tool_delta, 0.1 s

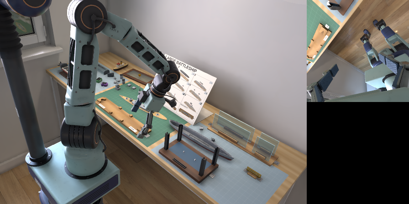R -43 676 859, -42 90 6, 21 17 -96, 138. Base. Camera 936, 2 55 84, 100 -4 0

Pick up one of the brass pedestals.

R494464535492496488500
